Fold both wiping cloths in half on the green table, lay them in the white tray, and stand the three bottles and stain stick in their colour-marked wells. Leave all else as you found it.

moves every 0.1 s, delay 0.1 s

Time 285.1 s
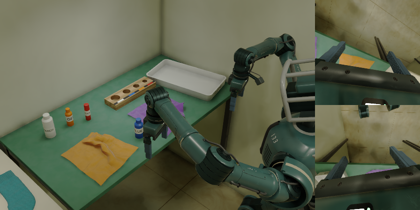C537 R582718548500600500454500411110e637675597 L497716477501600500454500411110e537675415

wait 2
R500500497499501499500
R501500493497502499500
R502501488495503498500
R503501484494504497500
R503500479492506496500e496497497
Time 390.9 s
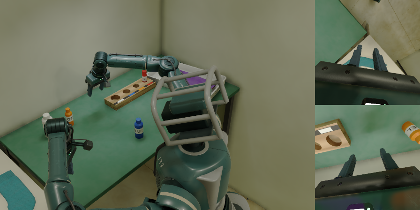C537 R416739595474594522436501423063e505694580 L422723446500600501487501401030e443683376

R461499457499489501500
R462500459500489500500e467497477
R465500461500490500500
R471499468500492501500
R481500478500495501500
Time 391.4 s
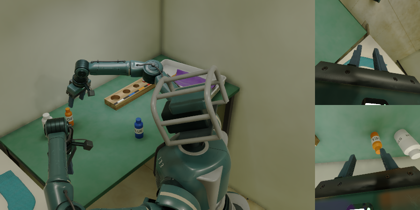C537 R398739574470594516451500413063e489693569 L422723446500600501487501401030e443683376

R489500489500497500500
R496500496
hold
hold
hold
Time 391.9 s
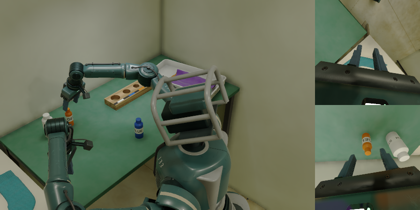C537 R395739571470594515453500412063e487694567 L422723446500600501487501401030e443683376

R498505501
R496512503
R493523505501500500500
R491530506501500501500
R490533506
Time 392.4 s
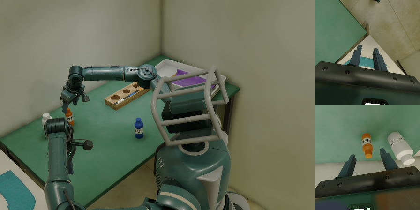C537 R393747573469594516453500412063e485698567 L422723446500600501487501401030e443683376

R490531506e491514496
R491525504e491510494
R494517503
R497508501
hold
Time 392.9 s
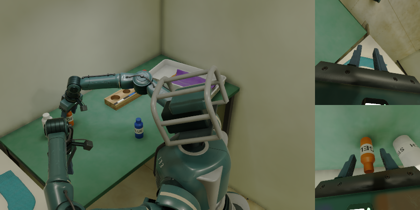C537 R389759575469594516453500412063e481703565 L422723446500600501487501401030e443683376

R500500500
R501500500500500500465
hold
hold
hold
hold
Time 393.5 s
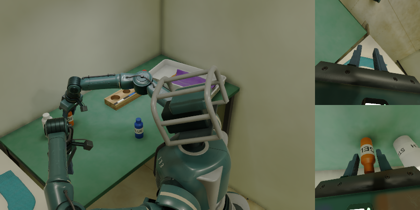C537 R389759575469594516453500412035e481703565 L422723446500600501487501401030e443683376

hold
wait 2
R500499500
R500494500
R501486501
R506475506500501500500
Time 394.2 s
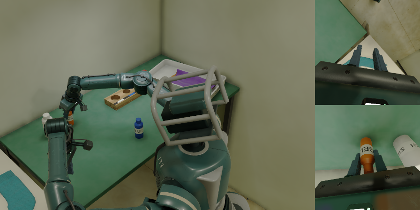C537 R389756575469594516453500412031e481702565 L422723446500600501487501401030e443683376

R515468514500504500500
R526474526500507500500
R536486535500510500500
R541494540500511500500e536494527
R542496540500511500500e537494524
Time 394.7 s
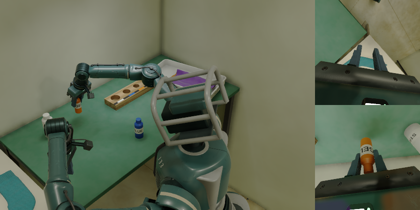C537 R403746589471594520442500418031e494697575 L422723446500600501487501401030e443683376

R542496540500510499500e535496520
R542496541500511499500
R542496541500511500500
R542495540500511500500
R542496540500511500500
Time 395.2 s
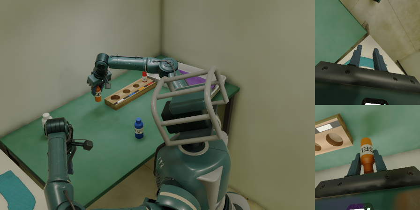C537 R425744610476594525428500431031e512697584 L422723446500600501487501401030e443684376

R542496540500511500500e529502510
R542496539500511499500
R542495539500511499500
R541496540500511500500
R542496540500511500500
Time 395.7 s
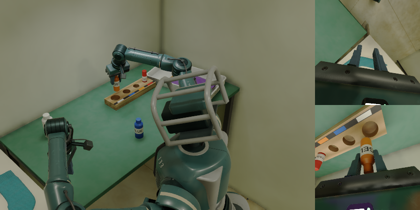C537 R446741630481594529415500447031e527700589 L422723446500600501487501401030e443684376

R542496540500511500500
R540497538500510500500
R533505531500508500500e513504502
R525513523500507500500
R514516513
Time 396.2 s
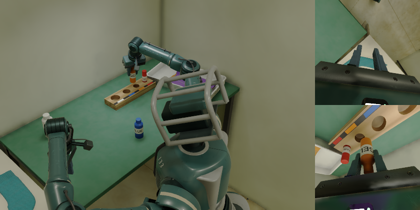C537 R465743648486594532408499461031e535703590 L422722446500600501487501401030e443683376

R505515505
R500509501
hold
hold
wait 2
R501503499
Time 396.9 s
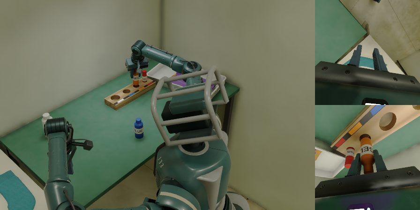C537 R466747649486594532407499462031e536705591 L422723446500600501487501401030e443684376

R501507500
R501511500
R500513500
R500514500
R500514500
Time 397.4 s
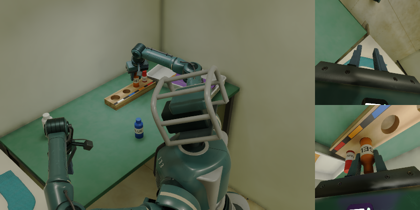C537 R466753649486594532407499462031e537707591 L422723446500600501487501401030e443684376

R500512500
R500509500
R500505500
hold
hold
R500501500500500500516
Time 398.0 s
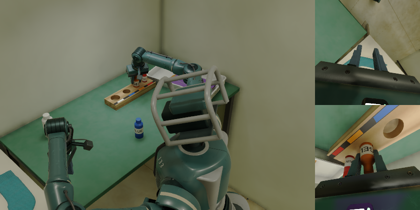C537 R466756649486594532408500462031e537708591 L422722446500600501487501401030e443683376

hold
hold
hold
R500499500
R500494500
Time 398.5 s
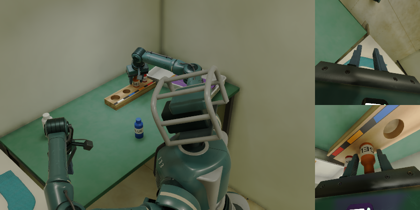C537 R466757649486594532408500462047e537708591 L422723446500600501487501401030e443684376

R500487500
R500474499
R501465496500500499523
R502464482499498499500e506490498
R503470467498495499500e514494499
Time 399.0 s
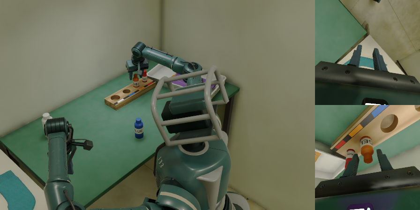C537 R466745648487594532408500462054e537705591 L422723446500600501487501401030e443683376

R505483455498493498500
R505494450498492497500
R505500447497492497500
R505501446497491498500
R506501445497491498500
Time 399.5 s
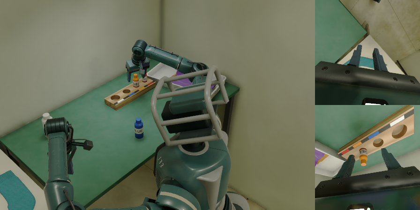C537 R469739624486595527413502450070e547709591 L422723446500600501487501401030e443683376

R506501445496492498500
R505501445496492498500
R505501445497491497500
R506501445497491497500
R506500445496492498500
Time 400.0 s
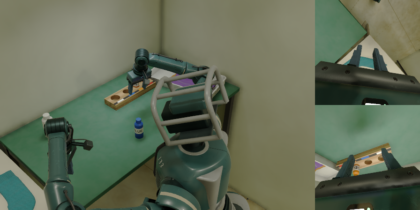C537 R472739596486597521422502437070e550711591 L422723446500600501487501401030e443683376

R505501445496492498500e498492499
R505501445497491497500
R505500445497491497500
R506500445496492498500
R505500449496492498500
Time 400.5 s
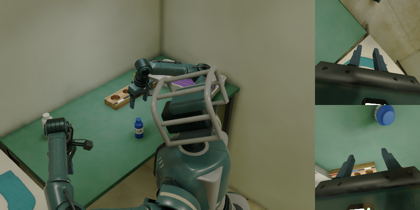C537 R475738568487598515432502426070e547706590 L422723446500600501487501401030e443684376

R505501455497493498500
R503501467498495498500
R502501479498497499500
R501500490
R501500496
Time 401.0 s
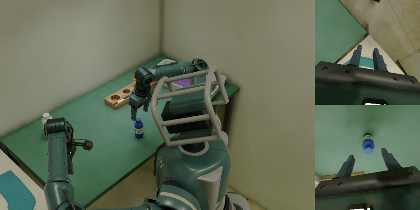C537 R477738551488599510439501421070e542701590 L422723446500600501487501401030e443684376

hold
hold
R499506501
R499513502
R498524502499500500500
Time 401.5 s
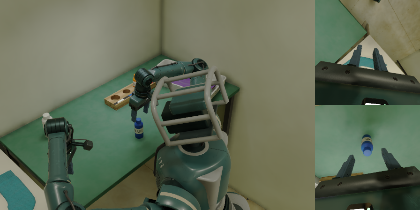C537 R477741551488599510439501421070e542702590 L422723446500600501487501401030e443684376

R497532503
R496535504
R497533504e503507501
R497526502
R498517501
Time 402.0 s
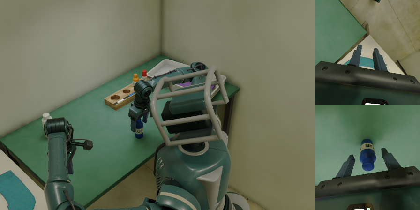C537 R476757552488599509439500421070e543707591 L422722446500600501487501401030e443683376

R499509501
hold
hold
R500500500500500500464
hold
hold
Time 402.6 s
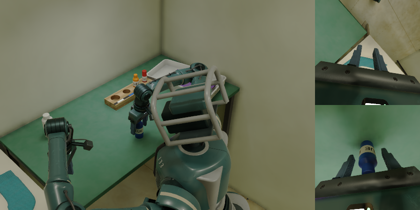C537 R475759553488599509439500420065e543707591 L422723446500600501487501401030e443684376

hold
hold
hold
hold
hold
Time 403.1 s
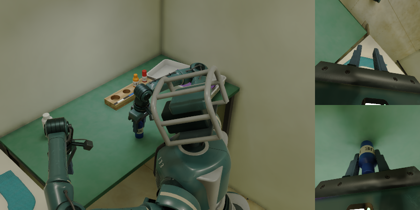C537 R475759553488599509439500420038e543707591 L422723446500600501487501401030e443684376

R500499500
R500493500
R499485502
R497474510500501500500
R495468521500503500500
R491474536500505500500
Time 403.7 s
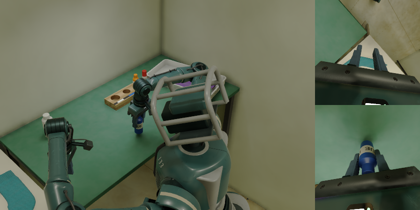C537 R474750557489599509438500422038e544706591 L422723446500600501487501401030e443684376

R488485548500507500500
R486492556500508500500
R486494557501509500500
R486494557501509500500
R486494557501508500500e493492499
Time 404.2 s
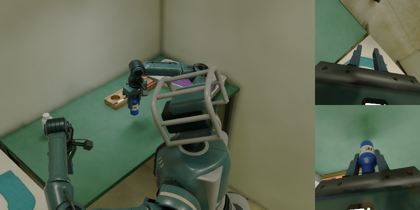C537 R467744584490599510428500431038e544708591 L422723446500600501487501401030e443684376

R486494557501508500500
R485494557501508501500
R485494557501508501500
R485494557501508500500
R485494556501508500500
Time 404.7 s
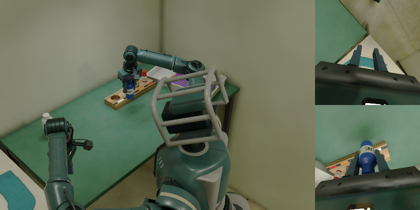C537 R460741613492599511418499442038e536702590 L422722446500600501487501401030e443684376

R485495555501508500500e465487494
R488503547502507500500e468491494
R491511535502505500500e474497495
R494516520501503500500
R497515509
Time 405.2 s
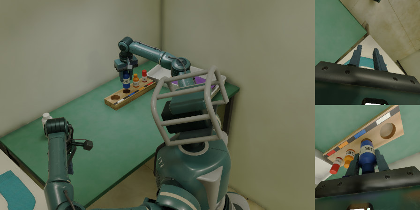C537 R454744634493599512413500451038e522699588 L422723446500600501487501401030e443684376

R499510502
R500504500
hold
hold
hold
R500504500
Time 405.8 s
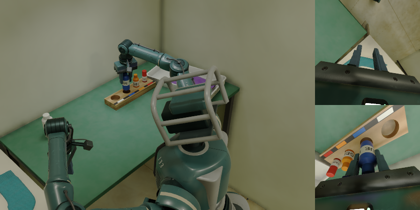C537 R454747634493599513413500451038e521700588 L422723446500600501487501401030e443684376

R500508500
R500512500
R500513500
R501515500
R501515500
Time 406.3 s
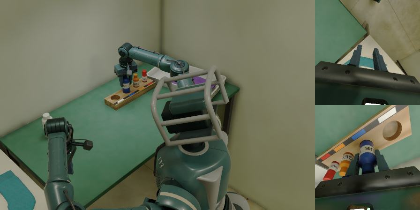C537 R454753634493599513413500451038e522703589 L422723446500600501487501401030e443684376

R500513500
R499510500
hold
R500501500
hold
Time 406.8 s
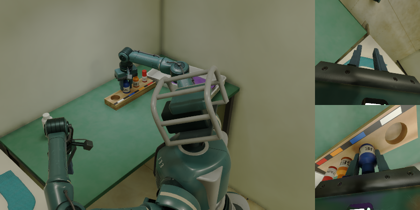C537 R454757634493599512413500451038e523704589 L422723446500600501487501401030e443684376

hold
R500500500500500500516
hold
hold
hold
hold
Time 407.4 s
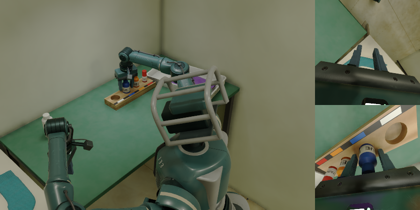C537 R454757634493599512413500451054e523704589 L422723446500600501487501401030e443684376

hold
R500497500
R500490500
R500478500
R500464500e497485495
R498454497500500500524
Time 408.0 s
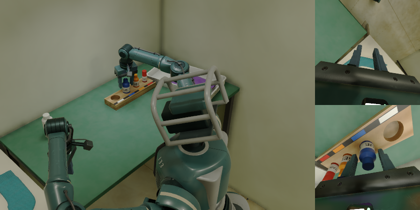C537 R454749634493599513413500451054e522701588 L422723446500600501487501401030e443684376

R495448494
R486457484502497502500
R474476471504492504500
R465493462505489505500e499493498
R461501459504489505500e495495497
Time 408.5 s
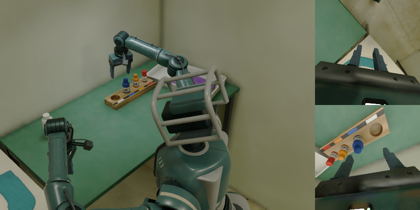C537 R445732624487598516418498443078e519694585 L422723446500600501487501401030e443684376

R460504457504489505500e492496496
R461505457504489506500
R461505458504490506500
R461504458504490506500
R460505457505489505500e480494490
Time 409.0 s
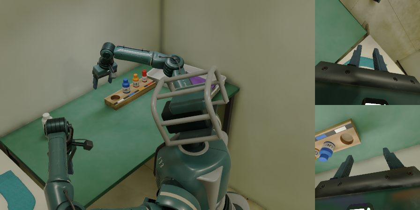C537 R424734602474595520430496429078e513693583 L422723446500600501487501401030e443684376

R460504457505489505500
R461503457504489505500
R461504457504490506500
R461504457504490506500
R462504457504489506500e474497483
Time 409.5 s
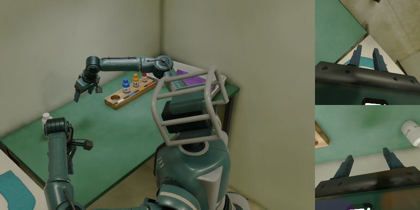C537 R404736579462590521445496417078e500692576 L422723446500600501487501401030e443684376

R461503457505489506500
R462503457505489505500
R462504458504490505500
R465504462504491505500
R472503469503492504500e480501480
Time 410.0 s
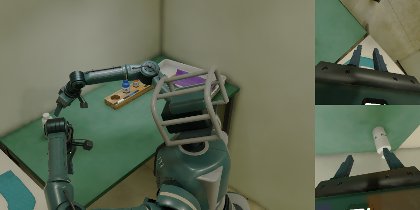C537 R385738557450584520462499408078e485692565 L422723446500600501487501401030e443683376

R481501478502494503500
R489500488501497502500
hold
hold
hold
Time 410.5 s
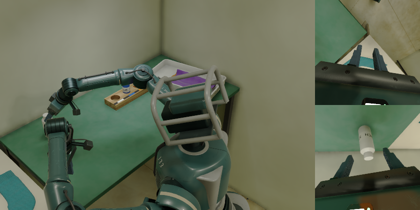C537 R379738551447582519467500406078e481692560 L422723446500600501487501401030e443683376

hold
R500500500
R499503501
R497508502
R493516503
R488524504
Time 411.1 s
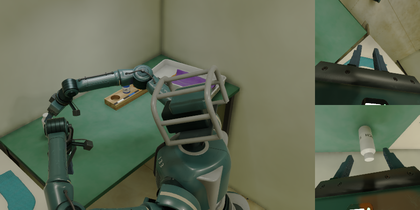C537 R378741552446582519467500406078e480694560 L422722446500600501487501401030e443683376

R484529506
R482530506
R485525506
R489518504
R494510503501500500500
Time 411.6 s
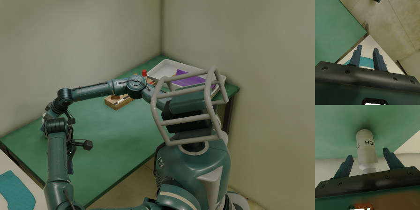C537 R370755555447583518467500406078e474704556 L422723446500600501487501401030e443683376

R497505500
hold
hold
R500499501500500500465
hold
hold
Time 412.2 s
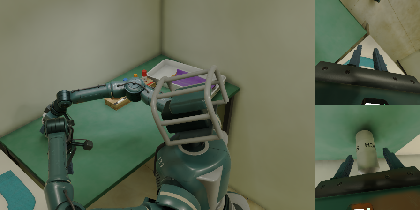C537 R370756555447582519467500406073e473705555 L422723446500600501487501401030e443683376

hold
hold
hold
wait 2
R500497500
R500491500
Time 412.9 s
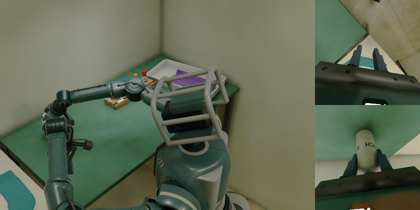C537 R370756555447583519467500406047e473705555 L422723446500600501487501401030e443683376

R503480503500501501500e504486501
R510469509500502501500e510481508
R522469520500505500500e519480519
R533479531500508500500e528483529
R540490539500510500500e534486533
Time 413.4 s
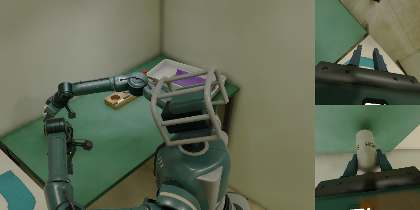C537 R376744560447582522462500407047e481696562 L422722446500600501487501401030e443683376

R542494541499510500500e536490532
R542495541499510499500e535492528
R542495541500510499500
R542495540500510500500
R543495540500511500500
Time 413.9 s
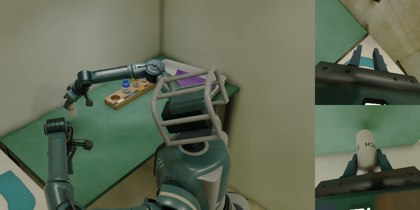C537 R397741582452582530446500416047e500693577 L422722446500600501487501401030e443683376

R542495541500511500500e537501519
R542495541500510500500e536501516
R543495540500510499500e535503514
R543495540500510499500e534506513
R542495540500511500500e534509512
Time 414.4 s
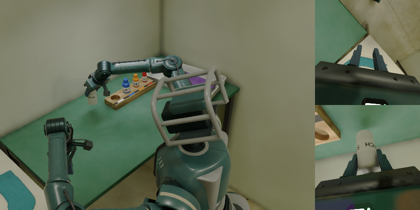C537 R419739603459582539432500427047e519695586 L422723446500600501487501401030e443684376

R542495540500511500500e533510510
R538500536500509500500e529512508
R530508528500507500500e522517507
R520516519501505499500
R509517509
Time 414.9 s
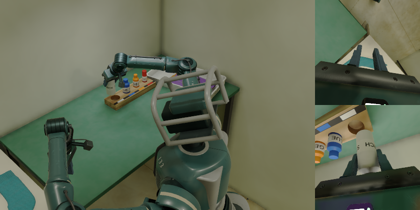C537 R438740620465582544421499439047e532702590 L422723446500600501487501401030e443684376

R502512502
hold
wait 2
R500499500
hold
R501501499
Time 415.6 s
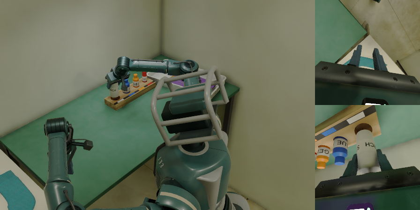C537 R439744622466582545420501440047e532703590 L422723446500600501487501401030e443684376

R502504497
R502508497
R501511498
R501513499
R501513500
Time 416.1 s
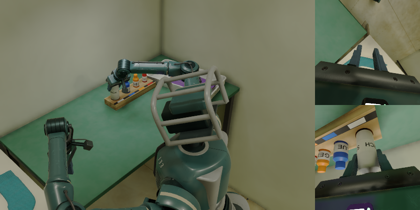C537 R440748621466582546420501440047e533705590 L422722446500600501487501401030e443684376

R500515501
R499511500
R500508500
hold
hold
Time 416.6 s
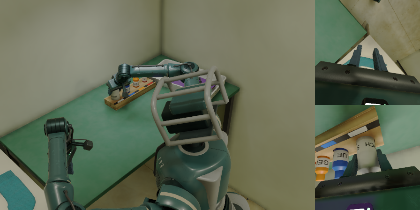C537 R440754621466582545420500440047e533706591 L422722446500600501487501401030e443684376

R500501500500500500516
hold
hold
hold
R500499500
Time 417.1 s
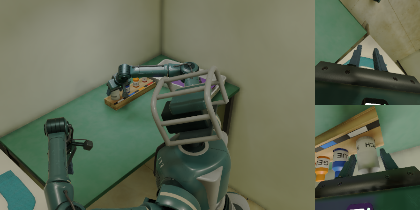C537 R440754621466582545420500440063e533706591 L422723446500600501487501401030e443684376

R500494500
R500486500
R500473500
R500462499
R503454494e501486497
